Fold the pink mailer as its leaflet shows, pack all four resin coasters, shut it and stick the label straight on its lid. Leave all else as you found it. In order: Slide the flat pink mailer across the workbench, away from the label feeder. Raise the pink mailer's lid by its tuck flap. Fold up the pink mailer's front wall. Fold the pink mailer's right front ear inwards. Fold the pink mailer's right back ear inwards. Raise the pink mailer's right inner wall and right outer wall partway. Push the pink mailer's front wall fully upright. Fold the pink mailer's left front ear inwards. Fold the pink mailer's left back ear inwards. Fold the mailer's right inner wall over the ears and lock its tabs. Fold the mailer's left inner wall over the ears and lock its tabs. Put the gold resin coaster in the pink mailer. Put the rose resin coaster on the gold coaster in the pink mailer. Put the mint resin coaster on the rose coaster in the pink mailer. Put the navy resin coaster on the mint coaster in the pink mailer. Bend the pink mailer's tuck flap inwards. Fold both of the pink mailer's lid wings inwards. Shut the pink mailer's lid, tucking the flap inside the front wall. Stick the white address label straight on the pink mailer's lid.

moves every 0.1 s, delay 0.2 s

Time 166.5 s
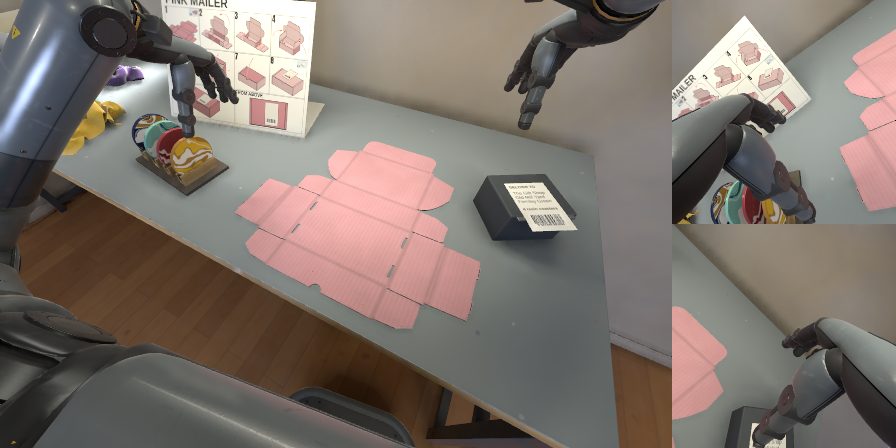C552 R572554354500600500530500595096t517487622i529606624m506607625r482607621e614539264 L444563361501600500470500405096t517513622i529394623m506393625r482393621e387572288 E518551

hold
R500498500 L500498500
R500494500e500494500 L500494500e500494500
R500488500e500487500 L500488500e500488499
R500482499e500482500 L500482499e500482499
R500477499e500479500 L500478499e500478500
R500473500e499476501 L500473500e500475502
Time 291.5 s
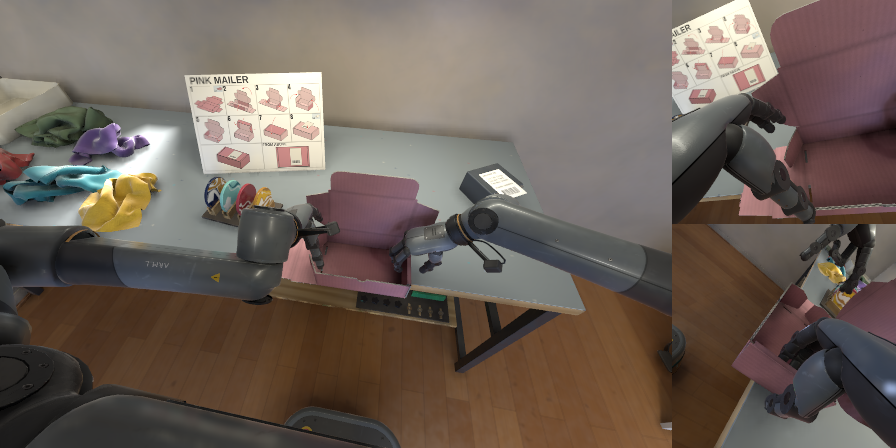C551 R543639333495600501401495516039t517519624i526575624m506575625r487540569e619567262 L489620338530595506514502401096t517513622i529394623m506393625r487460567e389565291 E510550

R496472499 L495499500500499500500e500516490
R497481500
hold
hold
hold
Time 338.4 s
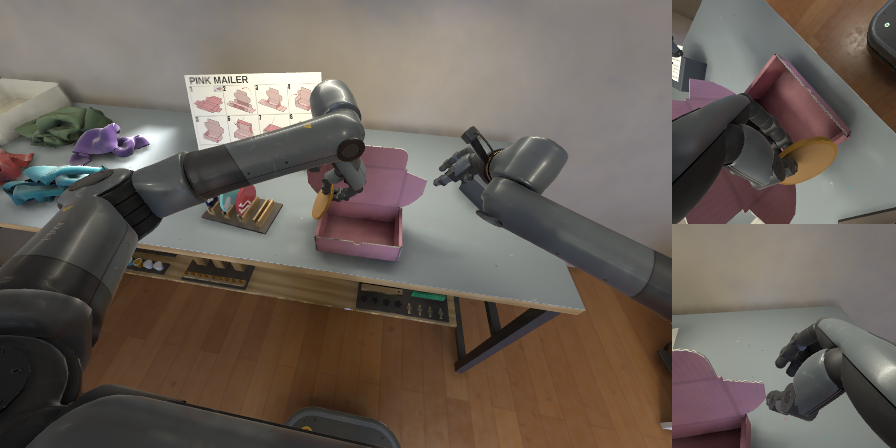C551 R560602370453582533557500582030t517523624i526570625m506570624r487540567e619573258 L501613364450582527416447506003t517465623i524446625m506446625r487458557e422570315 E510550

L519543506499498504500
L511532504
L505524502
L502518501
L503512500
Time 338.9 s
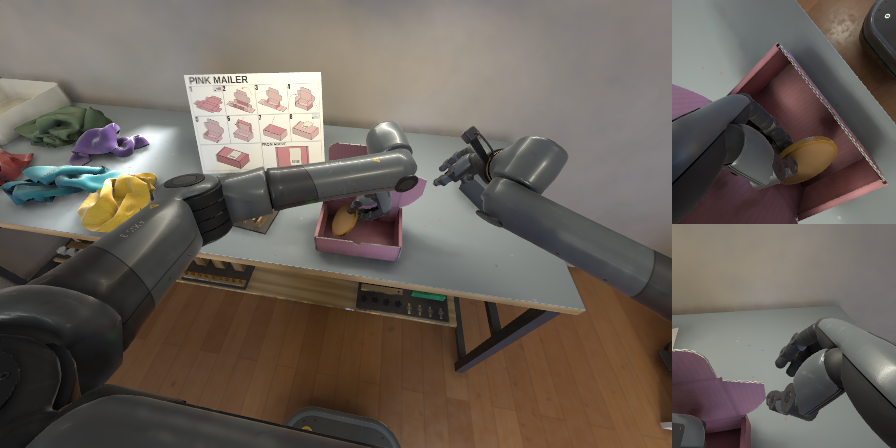C551 R560602370453582533557500582030t517523624i526570625m506570624r487540567e619573258 L513633366438576520423436503003t517465623i524446625m506446625r487458557e447575318 E510550

L505509499
L507507498
L507506498
L504503500
L501501500
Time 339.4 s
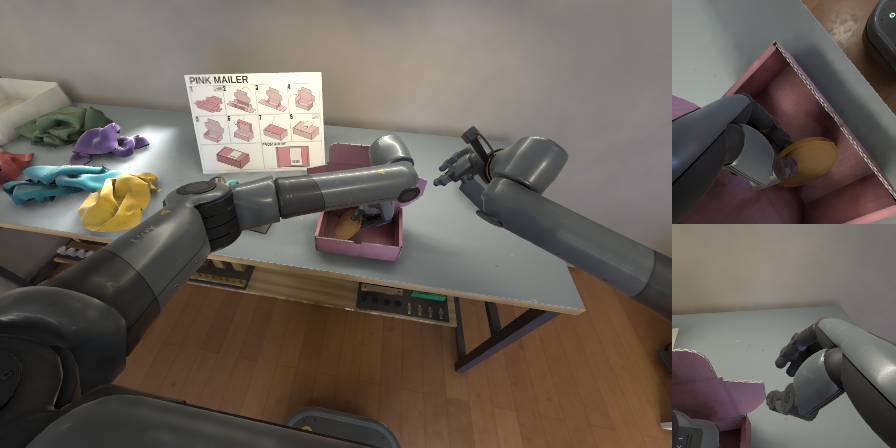C551 R560602370453582533557500582030t517523624i526570625m506570624r487540567e619573258 L516638365438576521423437503003t517465623i524445625m506446625r487458557e450577317 E510550

hold
hold
L500502499t501490497i500506498m500505497r500499500
L500504499500500498500t500497499i500502499m500502499
L499506499499501494500t500501500i500499500m500499500r500501500
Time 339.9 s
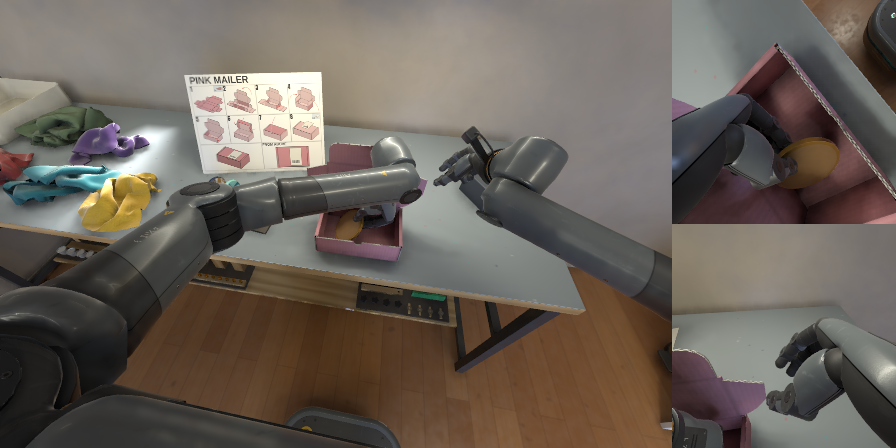C551 R560602370453582533557500582030t517523624i526570625m506570624r487540567e619573258 L517639366439576521423437503003t517465623i524445625m506446625r487458557e451577317 E510550

L498508500498501490500t500502500i500499500m500499500r500501500
L499509500498501490500t500502500i500498500m500499500
L500509499499502491500t500502500i500498500m500498499e487504498
L500509500499501492500t501505500i501493500m500494499r500500502
L501508500499501492500t501512500i501487500m500486499r500501505
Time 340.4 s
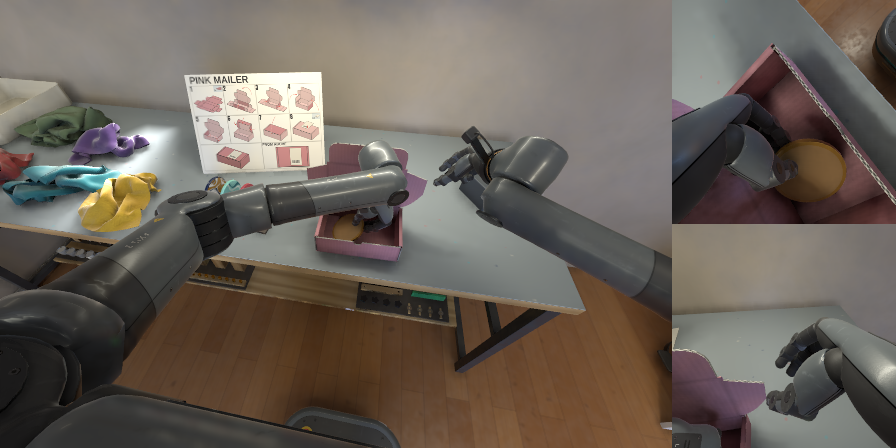C551 R560602370453582533557500582030t517523624i526570625m506570624r487540567e619573258 L518643365449584520415448506009t516468623i524443625m506443626r487459557e447581316 E510550

L505505499499501492500t501513500i501488500m500485499r500502506
L509502498499501492500t500507500i501493500m500490499r500501506
L511502498498502492500t500499500m500499500r500500505
L511500497498502493500
L507487496t500497500m500503501
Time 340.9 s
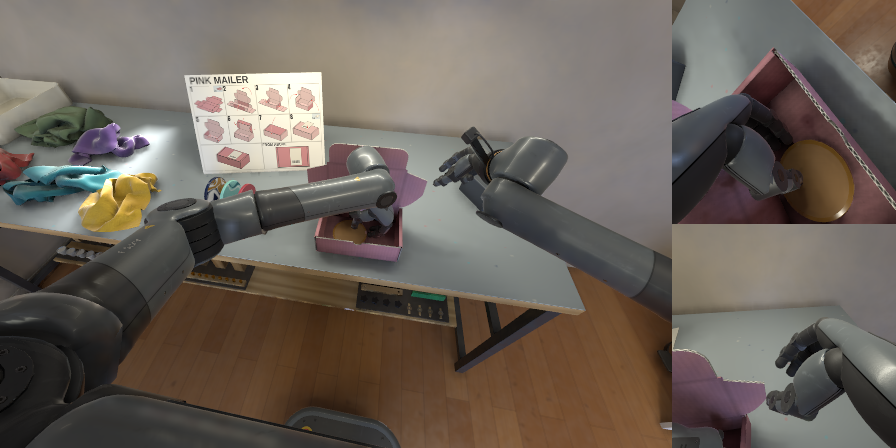C551 R560602370453582533557500582030t517523624i526570625m506570624r487540567e619573258 L520647365463591519408461508036t517480623i526429625m506427624r487460564e442583314 E510550

L501473494500500498500r500500501
L495468493m500501500
L488468493
L478462494501501498500
L466457494503503495500
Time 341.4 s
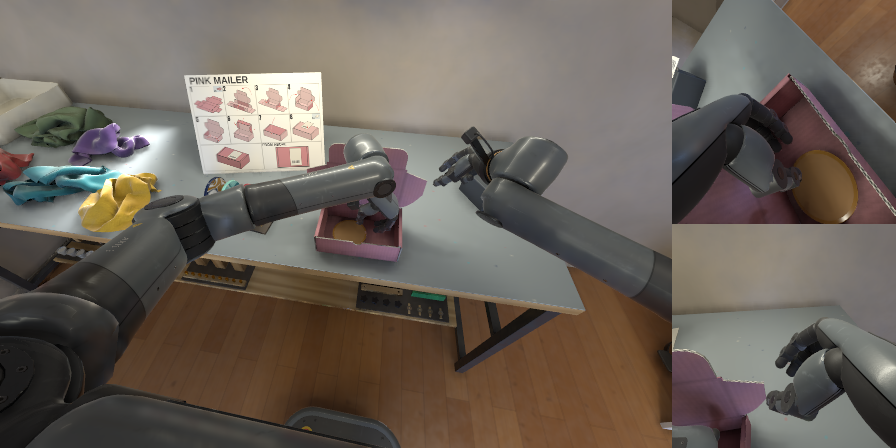C551 R560602370453582533557500582030t517523624i526570625m506570624r487540567e619573258 L521636362469593518406467510031t517477623i526429625m506430625r487460567e438582315 E510550

L451467497504505493500
L440482502505505492500
L435491505505505492500
L434494506505505492500
L435494506505505492500
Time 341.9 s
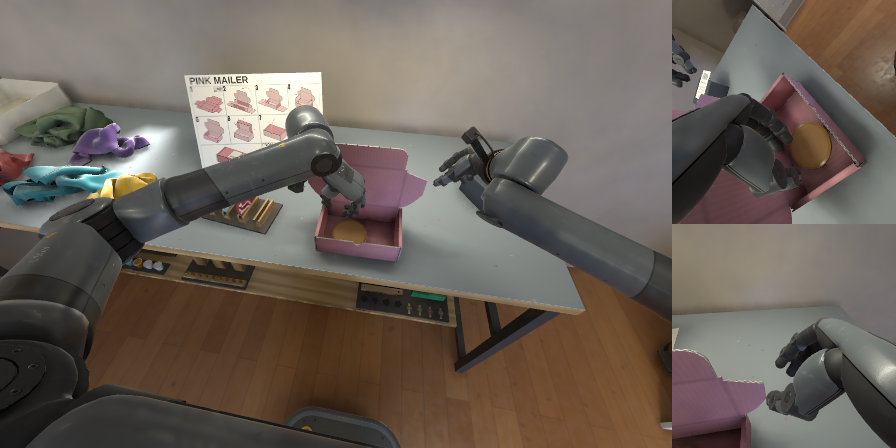C551 R560602370453582533557500582030t517523624i526570625m506570624r487540567e619573258 L498619362481594528404477514031t517477623i526429625m506430625r487460567e414578309 E510550

L435494506505506492500
L435494507506506492500
L436495508506505492500
L436496509505505492500
L437498512505505492500
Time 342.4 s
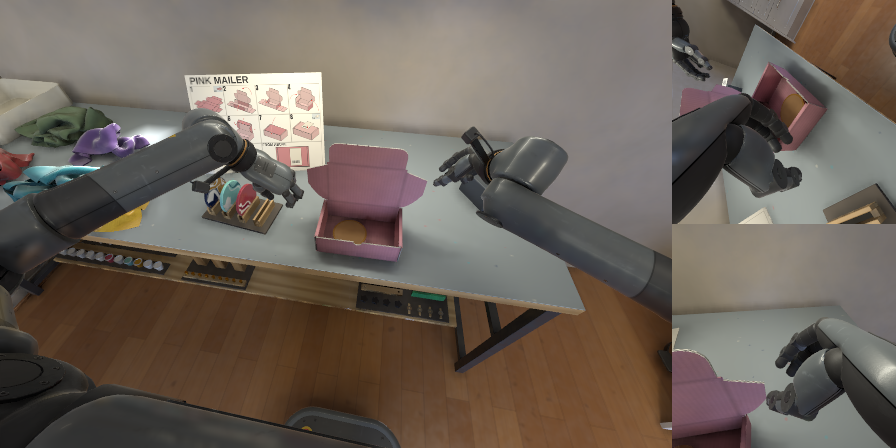C551 R560602370453582533557500582030t517523624i526570625m506570624r487540567e619573258 L463616366499592540403490522031t517477623i526429625m506430625r487460567e388571288 E510550

L444505517505505493500
L454514520504504494500
L475522520502502497500
L495525516501501500500e510513512
L503516509
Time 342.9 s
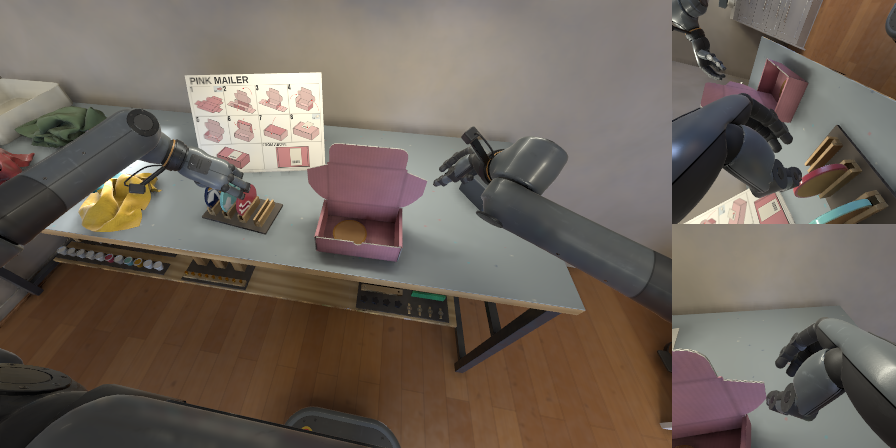C551 R560602370453582533557500582030t517523624i526570625m506570624r487540567e619573258 L433619374515587547404501529031t517477623i526429625m506430625r487460567e382570277 E510550

hold
hold
hold
hold
hold
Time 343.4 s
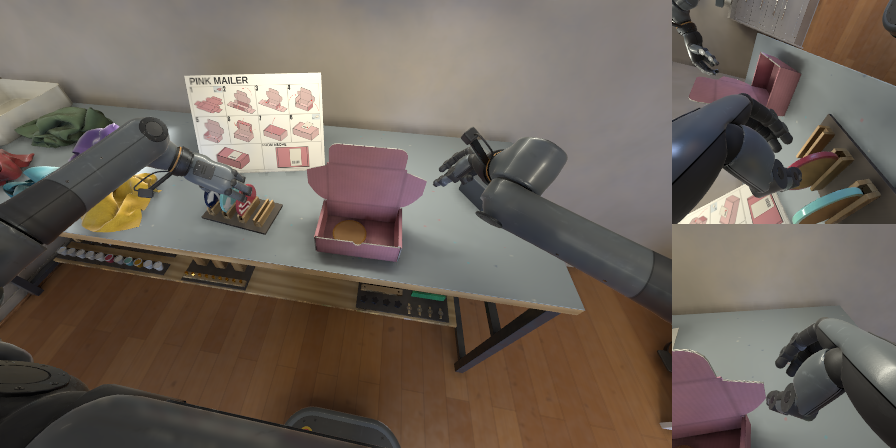C551 R560602370453582533557500582030t517523624i526570625m506570624r487540567e619573258 L433625378515587548404500529031t517477623i526429625m506430625r487460567e384574280 E510550

L501507505t500496500i499506500m500505500
L501514510
L502518512t500496500i499506500m500505500
L502516511t500496500i499506500m500505500
L501510506i499506500m500505500
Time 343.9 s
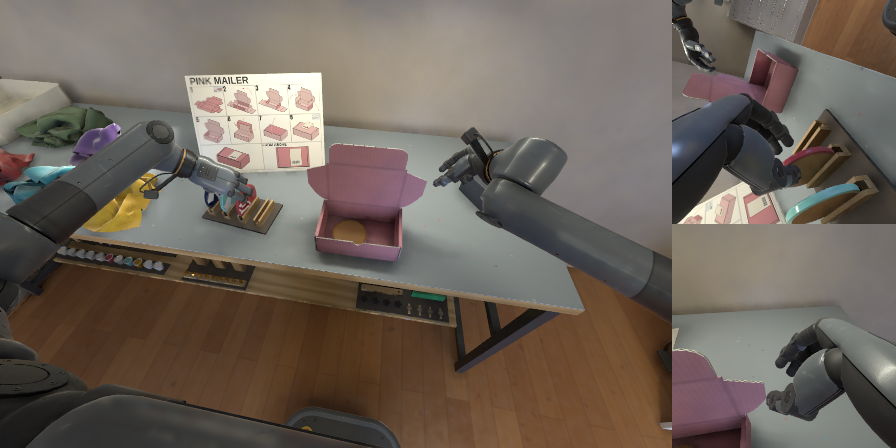C551 R560602370453582533557500582030t517523624i526570625m506570624r487540567e619573258 L434629380515587548404500529023t517474623i525435625m506434625r487460567e386576282 E510550

L500503501t499497500i499507499m500505500
Lt499496500i499507499m500505500
Lt500496500i499506500m500505500
Lt500496500i500504500m500505500
Lt500496500m500505500
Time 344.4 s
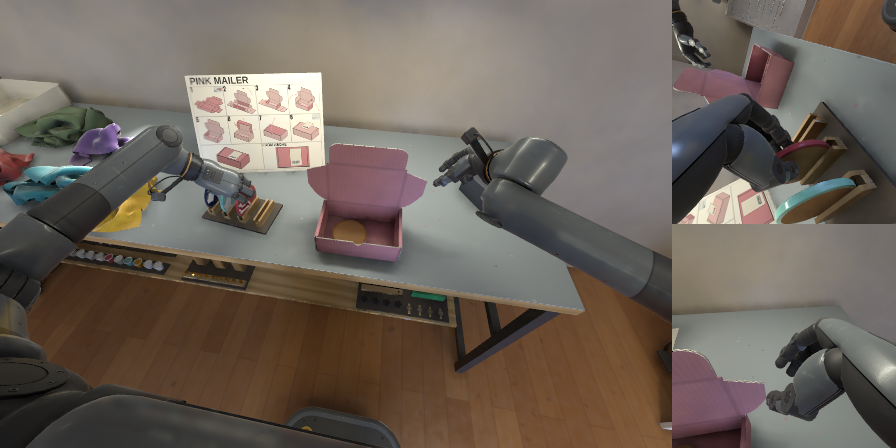C551 R560602370453582533557500582030t517523624i526570625m506570624r487540567e619573258 L434633382514587548404500529009t517469623i524444624m506442625r487460567e389579285 E510550

Lt500499500m500501500
Lt501494498i500504498m500502498r500500499
L500499500t501489496i499507497m500504497r500500497
L500494500t502487496i499508497m500505497
L500486500r500500497
L500474500r500500497
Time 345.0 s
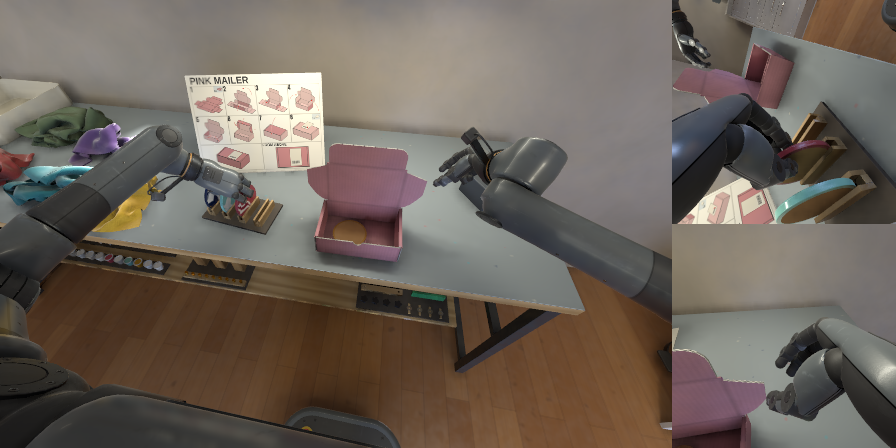C551 R560602370453582533557500582030t517523624i526570625m506570624r487540567e619573258 L434633382514587548404500529004t517467623i524446624m506446624r487460565e389579285 E510550

L501465499r500500497
L506465497r500500497e494485500
L514469493e494485499
L528475482499498503500t501488496r500499497e491483494
L542480471497496508500
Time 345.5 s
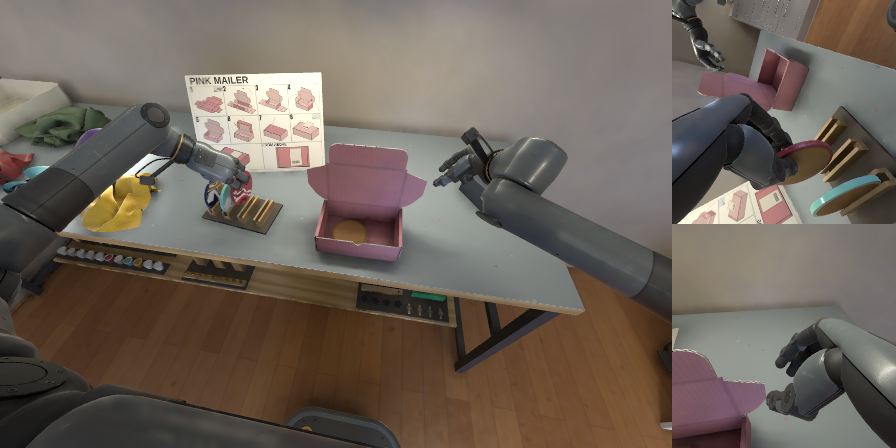C551 R560602370453582533557500582030t517523624i526570625m506570624r487540567e619573258 L435619382514587548404500529003t517466623i524446625m506446624r487460561e387573284 E510550

L553488466496493514500
L560494470495491518500r500499499
L565498480495490518500
L567499490495490519500
L568499496495490520500
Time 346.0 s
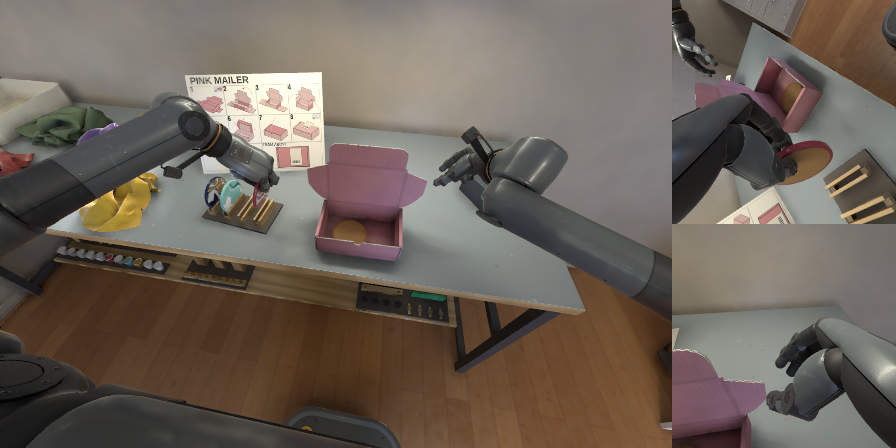C551 R560602370453582533557500582030t517523624i526570625m506570624r487540567e619573258 L458609369493590543404482521003t516466623i524446625m506446624r487459558e386565287 E510550

L569500497495489520500
L568506497495489519500
L564515499496490518500
L553532503497493515500
L540546506498495510500
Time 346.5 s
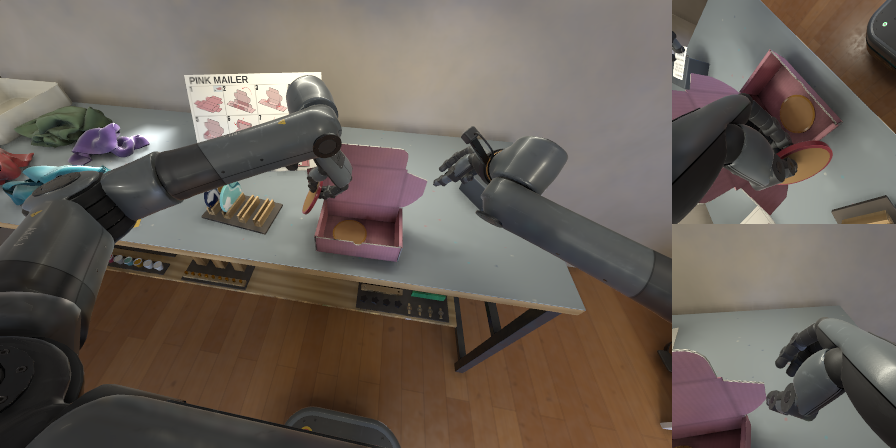C551 R560602370453582533557500582030t517523624i526570625m506570624r487540567e619573258 L494611364453584528414450507003t516466623i524446625m506446624r487458557e419569314 E510550

L525544506
L515534505
L506525503500500499500
L502519501
L503513500
